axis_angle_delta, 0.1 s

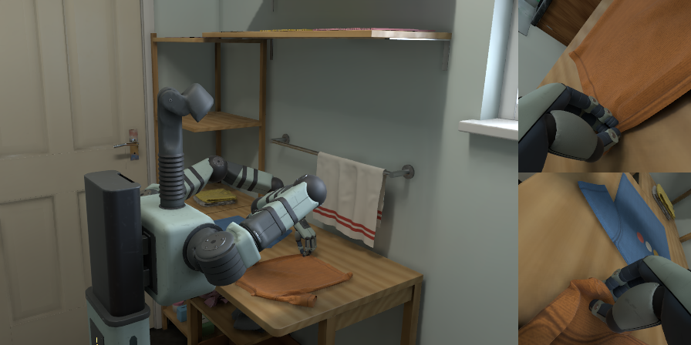R 367 133 13, 1 -1 -100, 31 95 -1, 0, tips 13 39 102, 17 51 105, 4 49 105, -11 46 102. L 593 98 13, 0 1 -100, -8 100 1, 0, tips 14 -37 101, 18 -49 105, 3 -48 104, -10 -46 102. Base. Camera -487 -1143 726, 56 79 -25, 82 -58 1

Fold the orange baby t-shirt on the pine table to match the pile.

right position: 0.1 -0.1 0.7; rotation: 0.74 -0.38 0.56 1.2; thumb: 0.1 1.2 -0.6; index: 0.0 -1.4 -0.5; middle: 0.0 -0.5 -0.2; ring: 0.0 0.0 0.0
left position: 0.0 -0.1 0.2; rotation: 0.99 0.10 -0.01 1.7; gripper: 0.1; thumb: 0.1 -1.3 -0.6; index: -0.1 1.0 -0.3; middle: 0.0 0.5 -0.2; ring: 0.0 0.0 0.0
base: 0.0 0.0 0.0
